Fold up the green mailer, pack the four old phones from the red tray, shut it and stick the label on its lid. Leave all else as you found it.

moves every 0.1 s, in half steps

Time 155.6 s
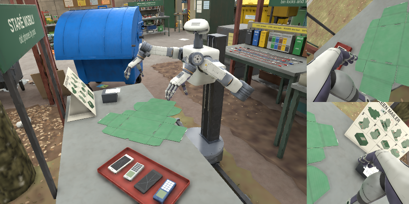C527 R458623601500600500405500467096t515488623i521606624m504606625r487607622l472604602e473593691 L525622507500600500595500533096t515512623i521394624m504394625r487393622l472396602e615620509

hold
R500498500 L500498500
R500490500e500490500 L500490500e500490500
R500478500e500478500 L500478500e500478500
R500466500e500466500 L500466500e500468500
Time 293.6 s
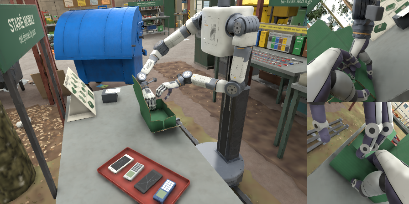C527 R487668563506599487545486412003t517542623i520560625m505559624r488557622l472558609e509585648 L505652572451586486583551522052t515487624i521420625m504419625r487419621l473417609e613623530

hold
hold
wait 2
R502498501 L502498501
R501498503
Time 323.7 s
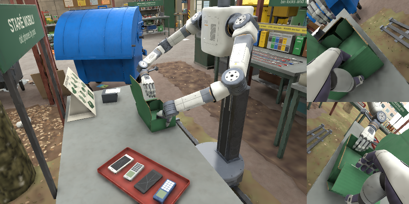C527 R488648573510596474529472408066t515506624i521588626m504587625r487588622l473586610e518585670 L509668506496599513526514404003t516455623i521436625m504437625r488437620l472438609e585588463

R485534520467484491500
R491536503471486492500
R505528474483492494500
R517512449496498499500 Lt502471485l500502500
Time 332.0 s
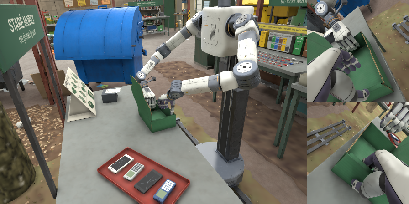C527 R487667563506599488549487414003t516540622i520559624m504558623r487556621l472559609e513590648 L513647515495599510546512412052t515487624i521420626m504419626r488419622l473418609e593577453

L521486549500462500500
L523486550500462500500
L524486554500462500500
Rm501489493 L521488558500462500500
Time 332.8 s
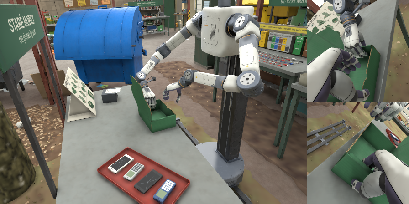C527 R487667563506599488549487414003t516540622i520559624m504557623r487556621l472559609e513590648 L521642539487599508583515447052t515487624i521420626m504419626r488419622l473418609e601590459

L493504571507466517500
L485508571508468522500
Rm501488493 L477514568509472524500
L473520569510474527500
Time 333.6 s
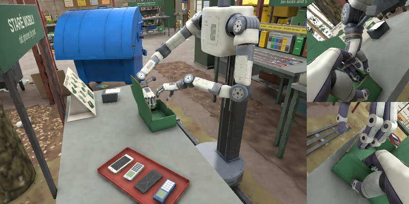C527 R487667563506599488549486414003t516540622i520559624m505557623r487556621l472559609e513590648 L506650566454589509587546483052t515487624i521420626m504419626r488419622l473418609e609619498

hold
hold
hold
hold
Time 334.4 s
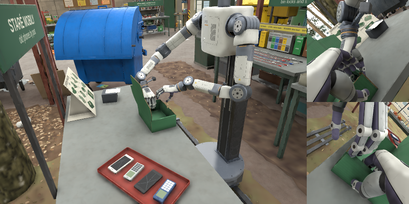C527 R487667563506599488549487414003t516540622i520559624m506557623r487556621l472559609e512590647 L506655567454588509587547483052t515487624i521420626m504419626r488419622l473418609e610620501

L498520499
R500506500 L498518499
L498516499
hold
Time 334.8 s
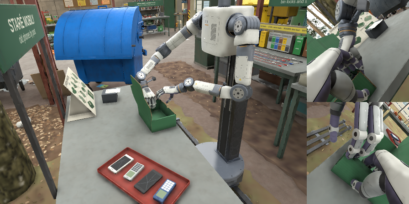C527 R487667563506599488549487414003t517540622i520559624m506557622r487556621l472559609e512590647 L506656567453588509586548483052t515487624i521420626m504418625r488419622l473418609e611620503

Lm500502501
hold
Rt499516493i500489496m499489493 L499514497
Rt499510496i501494498m499493496r500499500 L499518497
Rt498507498i501496499m499496498 L499522497
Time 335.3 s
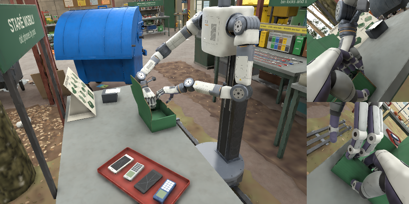C527 R487667563506599488549487414004t516539622i521559625m504557622r487556621l472559609e512590647 L506656567452587509586549483053t515487624i521420626m504418624r488419622l473418609e612620503

Rt498504499i500498499m500498499 L497526497m500503502
Rt499503499i500499499m500499500r500501500 L497528497
Rt499502499i499498499m500500501 L497528497m500504502
Rt500501500m500500501
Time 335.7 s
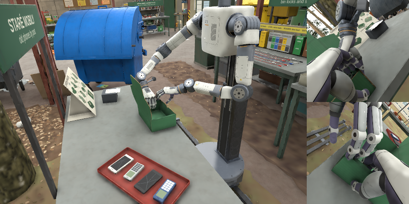C527 R487667563506599488549487414006t515537623i521560624m504558623r487557621l472559609e513590647 L506657568451587509585550483053t515487624i521420626m504417624r488419622l473418609e612620504

Lm500505502
Ri500498500l500499500
Rt499503499m500501501 Lm500506503
hold
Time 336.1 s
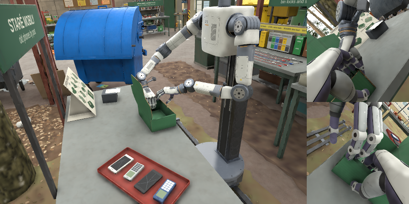C527 R487667563506599488549487414007t515537623i521559625m504558624r487557621l473558609e513590647 L506657568451586509585550483053t515487624i521420626m504418625r488419622l473418609e613621504

Rt500506498i500497499m500499500r500499500l500499500
Rt502516495i500492498m500496499r500498499 Lm500506502
Rt504526488i499486495m501493497r501497499
Rt504528487i499485494m501493497r501497499 Lm500507502
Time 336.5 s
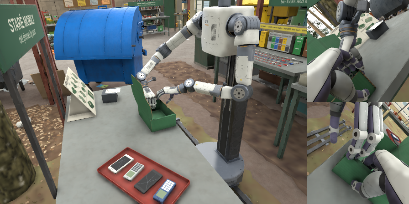C527 R487667563506599488549487414004t515539623i521559625m504557624r488556621l473557609e513590647 L506657568450586509585550483052t515487624i521420626m504419625r488419622l473418609e613621504

Rt503521491i499488496m500495498 L497524495
Rt501507498i500496499m500498500r500499500 L497508495
Rt500498500i500501500m499501500r499501500l500501500 L497492497m501506501
Rt500496500i500503500m500503500r499504500l500504500 L496474499
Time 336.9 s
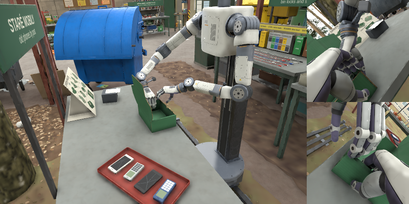C527 R487667563507599488550486414007t516537623i521560625m504558625r487556621l473558609e513590647 L506655567453588509586548483050t515487624i521420626m504423627r488419622l473418609e612620503

Rt499494500i500505500m500506500l500506500 L498464499m500504499e481494481
Rt499489501i500509500m500509500r500509500l499511500 L500472500m500497499e486494487
Ri500506500r500509500l500509500 Lm500495499
Rt500494501l500507500 Lm500495499
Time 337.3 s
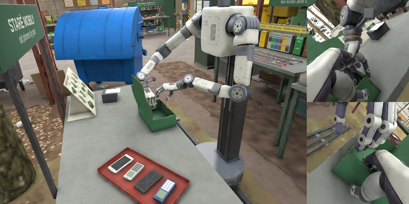C527 R487667563507599488549486414025t515527624i521568625m504567625r487566621l472568609e513590647 L506650567454588509587547483051t515487624i521420626m504421626r488419622l473418609e609619500

hold
Rm500501501
Rr500501500
L501492477498504493500
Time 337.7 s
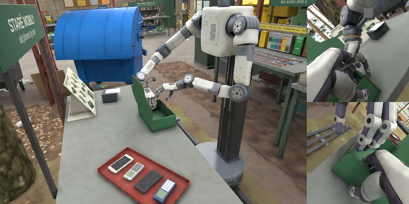C527 R487667563507599488549486414027t515526624i521568625m504568625r487568621l472570609e513590647 L506651567455589509587546483052t515487624i521420626m504420626r488419622l473418609e609619500

L503478440494514481500
R501476498 L507468411490520473500
R499434497 L508464401489522469500
R496404507t500488500i500512500m500511500r500512500l500512500e480456542 L510464400489524469500e449402375
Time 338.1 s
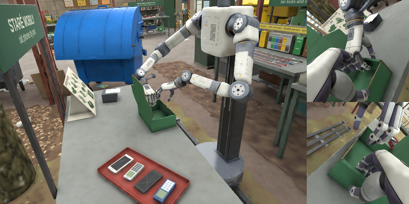C527 R487658563506599488549487414027t515526624i521568625m504568626r487569621l472571609e512588650 L508644549473596508591528468052t515487624i521420626m504420626r488419622l473418609e601608479

R493400521t500487500m500512500e481450549 L510464400489526471500
R485414544i500510500l500510500 L512468396490530473500
R476438570499498497500 L516472396492532478500
R470456589 L517478392494536485500
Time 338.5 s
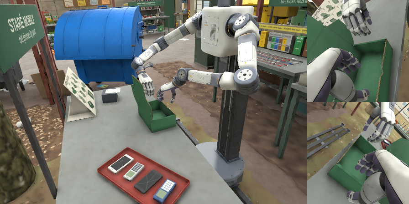C527 R483642574507599488550486415051t515513624i521580625m504580626r487580621l472583609e509579661 L513638527491600504584510447052t515487624i521420626m504420626r488419622l473418609e596585457

R466462594500498500500 L521484393496538492500
R466464596e511466554 L521486393499538496500
R468464595500498500500e511464550 L521486393501534498500
R466462596 L520482391502528501500
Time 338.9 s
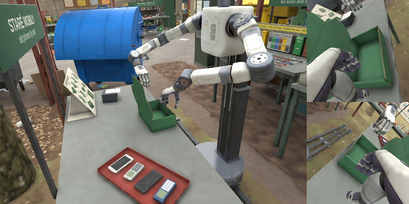C527 R476634594507599488551486415052t515513624i521580625m504580626r487580621l472583609e512572673 L517635504495600505568507427052t515487624i521420626m504420626r488419622l473418609e603568447

R466462594501498498500 L519480393502520501500
R466464594 L516474391500508500500
R468464595500498500500 L513470393499494497500
R466462594502498501500 L510468394499482497500
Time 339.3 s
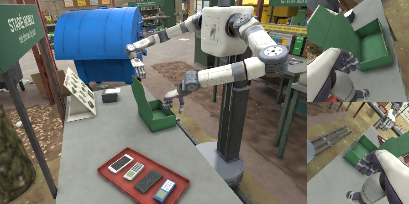C527 R469626615507599488552486416052t515513624i521580625m504580626r487580621l472583609e515567681 L521629481495600505566507426052t515487624i521420626m504420626r488419622l473418609e612561444

R466462594e504470520 L508464395499474497500
R474472571500498500500e502476513 L505464396499470497500
R488486536 L504462394499466497500
R497498508 L504462394497466497500
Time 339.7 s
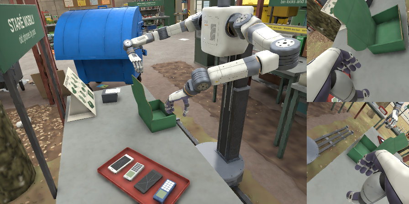C527 R464621627507599487553486416052t515513624i521580625m504580626r487580621l472583609e516562684 L522622462496600504580506440052t515487624i521420626m504420626r488419622l473418609e620554442

L506462394497466497500
L505462396499466497500
L505462396499466497500
L505460396497466497500
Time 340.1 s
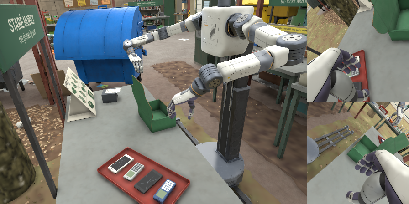C527 R464621627507599488553486416052t515513624i521580625m504580626r487580621l472583609e516562684 L524613436497600502593503465052t515487624i521420626m504420626r488419622l473418609e624550442

L505462396497468497500
L505470417498476499500
R500500500 L503486461498488499500
hold
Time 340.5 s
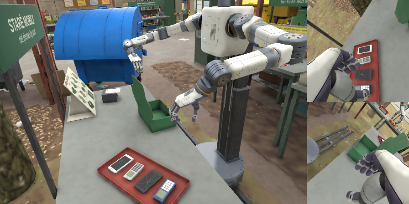C527 R464621626507599488553486416052t515513624i521580625m504580626r487580621l472583609e516562684 L525608423498600500598502478052t515487624i521420626m504420626r488419622l473418609e625548442

L499500502
hold
L500500500500500500500
L500502500
B500505496
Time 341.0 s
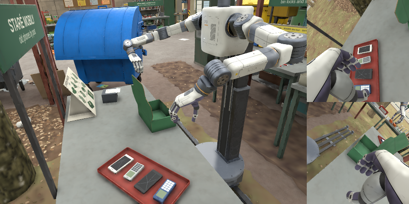C527 R464621627507599488553486416052t515513624i521580625m504580626r487580621l472583609e516562684 L525608423498600500598502478052t515487624i521420626m504420626r488419622l473418609e625548442

B500514488
B500525479
B500535471
B499544463
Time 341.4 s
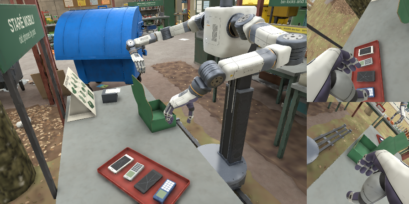C527 R470621627506599487548486413052t515513624i521580625m504580626r487580621l472583609e525562681 L519607420499600500596501473052t515487624i521420626m504420626r488419622l473418609e619548432

B497552457
B495558452
B492562448
B489564446
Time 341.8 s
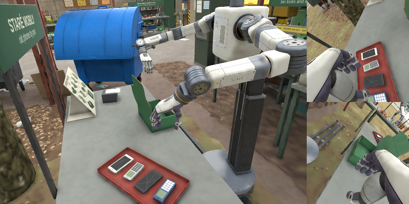C527 R484621624505599487537486408052t515513624i521580625m504580626r487580621l472583609e549562669 L507608412499600500592501461052t515487624i521420626m504420626r488419622l473418609e607549410

B487565445
L500500500 B485565444
B482561447
B480557450
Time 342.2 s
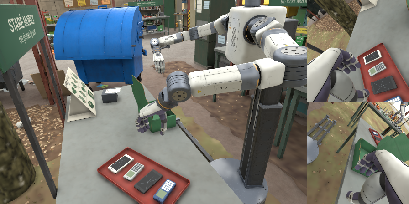C527 R510621617502599486519486403052t515513624i521580625m504580626r487580621l472583609e579562653 L493608406499600501583501445052t515487624i521420626m504420626r488419622l473418609e593549387

B481551454
B481544459
B483536466
B487527475
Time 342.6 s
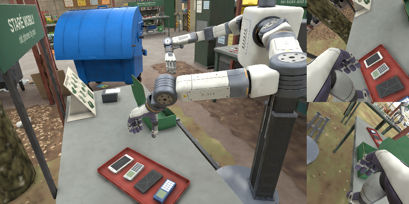C527 R530621612500599486507486401052t515513624i521580625m504580626r487580621l472583609e602562639 L487608404499600501576502435052t515487624i521420626m504420626r488419622l473418609e583549373

B490518483
B495508491
hold
hold
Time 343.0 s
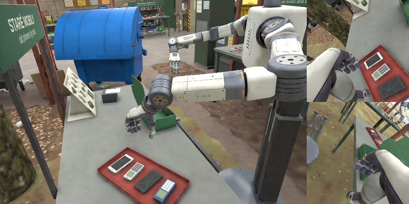C527 R535621610500599486503486401052t515513624i521580625m504580626r487580621l472583609e609562635 L485608404499600501573502432052t515487624i521420626m504420626r488419622l473418609e581549370

hold
hold
hold
hold
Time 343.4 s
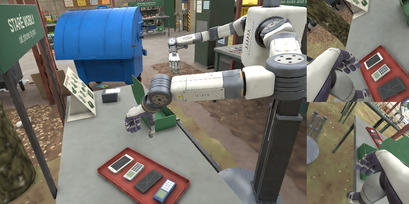C527 R535621611500599486503486401052t515513624i521580625m504580626r487580621l472583609e609562635 L485608405499600501574501432052t515487624i521420626m504420626r488419622l473418609e581549370

hold
hold
hold
R500508500e500508500 L500508500e500508500
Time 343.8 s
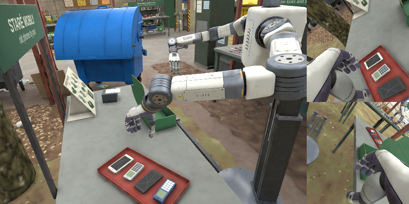C527 R535621611500599486504486401052t515513624i521580625m504580626r487580621l472583609e609562635 L485608405499600501574501432052t515487624i521420626m504420626r488419622l473418609e581549370

R501518498e500518500 L501520498e500518500
R501530498e500532500 L500532500e500532500
R500542500e500540500 L500540500e500540500
R499552502e498546499 L499550502e500546500
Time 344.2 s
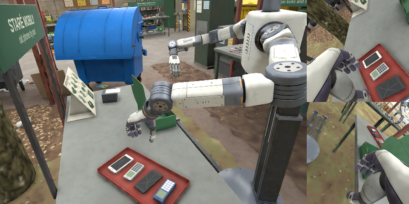C527 R535627611500599486504486401052t515513624i521580625m504580626r487580621l472583609e609568635 L485614404499600501574502432052t515487624i521420626m504420626r488419622l473418609e581555370

R499554502e499548497 L500552500e499546502
R500544500e498542499 L500544500e499540502
R501538498e500538500 L500540500e500538500
R500534500e500538500 L500536500e500538500
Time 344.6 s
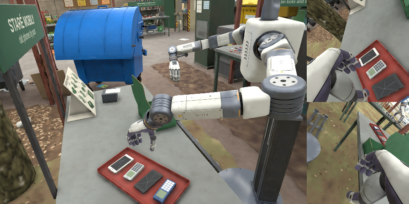C527 R535636611500599486504486401052t515513624i521580625m504580626r487580621l472583609e609577634 L485623404499600501573502432052t515487624i521420626m504420626r488419622l473418609e581563370

R500536500e500538500 L500538500e500538500
R500540500e500538500 L500540500e500538500
R500540500e500538500 L500538500e500538500
R500536500e500538500 L500536500e500538500
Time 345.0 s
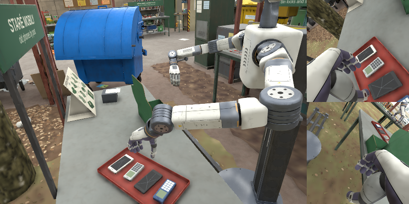C527 R535646611500599486503486401052t515513624i521580625m504580626r487580621l472583609e609585634 L485632404499600501574502432052t515487624i521420626m504420626r488419622l473418609e581572370

R500534500e500536500 L500534500e500538500
R500536500e500536500 L500536500e500536500
R500534500e499536502 L500534500e500534500
R500538500e500540500 L500538500e500540500
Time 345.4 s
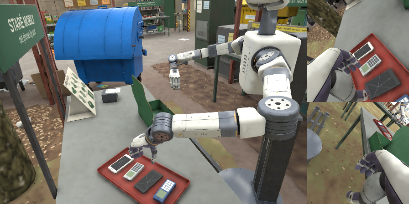C527 R535653611500599486504486401052t515513624i521580625m504580626r487580621l472583609e609593634 L485640404499600501573502432052t515487624i521420626m504420626r488419622l473418609e581579370

R500540500e500538500 L500540500e500540500
R500540500e500538500 L500540500e500538500
R500534500e499538502 L500534500e500538500
R500526500e501536503 L500528500e503536499
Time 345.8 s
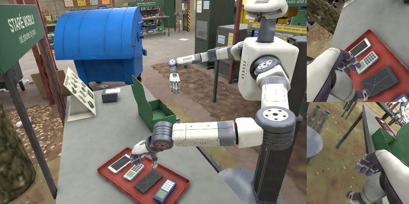C527 R535661611500599486503486401052t515513624i521580625m504580626r487580621l472583609e609601634 L485648404499600501574502432052t515487624i521420626m504420626r488419622l473418609e581588370

R500516500e501522503 L500516500e501524498
hold
R500500500
hold
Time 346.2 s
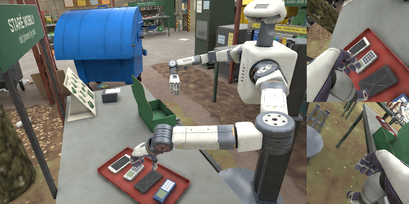C527 R535663611500599486504486401052t515513624i521580625m504580626r487580621l472583609e609604635 L485650404499600501574502432052t515487624i521420626m504420626r488419622l473418609e581591370

hold
hold
Lt500501500i500498500
Lt500506501i501492501m500496500r500506498l500501500
Lt500515501i501485501m501487501r500523488l502516498
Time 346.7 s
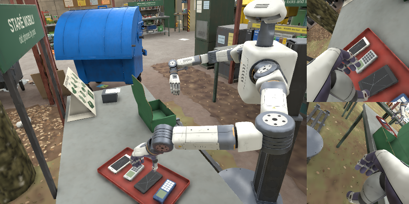C527 R535663611500599486503486401052t515513624i521580625m504580626r487580621l472583609e609604635 L485650404499600501574502432055t515488625i521417626m504419626r488420621l473418609e581591370

Lt500521499i502479499m501479500r502539465l506538483
Lt500519498m502479500r502533451l506542461
Li501490498m501486499r502516459l503526458
Lm501494499r501502478l501507470
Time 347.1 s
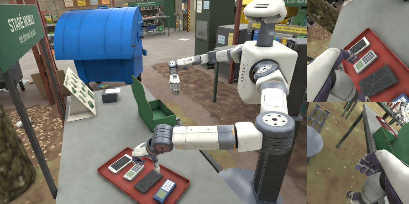C527 R535663611500599486503486401052t515513624i521580625m504580626r487580621l472583609e609604635 L485650404499600501574502432096t515512623i523395625m506395626r490460570l478463569e581591370

Ll500498488
Ll500498495
L500510500t500491501i500511501m500512500l501499497
L501526498t500489501i500512501
